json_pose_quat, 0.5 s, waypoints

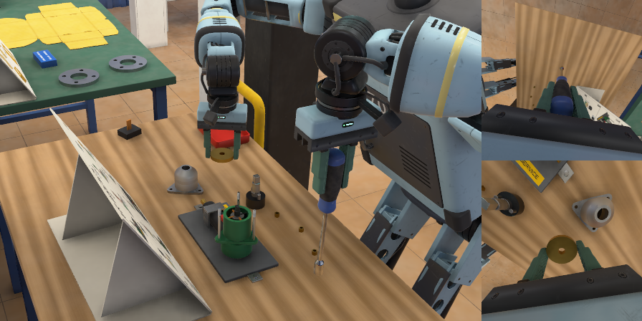R 355 -271 75, 0 0 -100, 86 -50 0, 55. L 437 273 334, 1 -1 -100, 100 -1 1, 29. Base. Camera 924 925 849, -39 -76 -51, -89 45 2
{"right": {"position": [0.355, -0.271, 0.075], "rotation": [0.001, 0.867, 0.498, 0.001], "gripper": 0.055}, "left": {"position": [0.437, 0.273, 0.334], "rotation": [0.005, 0.712, 0.702, 0.001], "gripper": 0.029}, "base": [0.000, 0.000, 0.000]}

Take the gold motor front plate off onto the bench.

{"right": {"position": [0.339, -0.313, 0.021], "rotation": [0.001, 0.865, 0.502, -0.002], "gripper": 0.045}, "left": {"position": [0.437, 0.272, 0.335], "rotation": [0.004, 0.712, 0.702, 0.001], "gripper": 0.000}, "base": [0.001, 0.000, 0.000]}
